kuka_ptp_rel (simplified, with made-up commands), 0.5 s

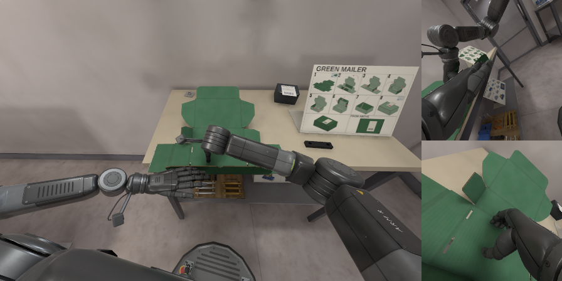R joints 69 4 -80 95 32 -85 75, 459 121 897, 0 7 -100, 98 20 1, 63, tips 14 9 124, 21 89 125, 4 86 124, -12 90 122, -27 92 108. L joints -6 81 -29 133 127 -15 -77, 277 164 877, 19 -44 -88, -35 81 -48, 29, tips 55 -104 75, 27 -143 97, 4 -153 102, -18 -145 97, -37 -121 86. Torso joints 295. Base. Head 13 45. Camera 87 21 1386, 66 16 -73, 23 -97 -1

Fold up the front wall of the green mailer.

R: GRIP(68.4)
L: PTP_REL {A1 1.67, A2 -0.55, A3 -0.85, A4 -0.52, A5 -1.37, A6 -0.50, A7 1.82}
L: SET_little({little_x -2.6, little_y -0.9, little_z -1.2})
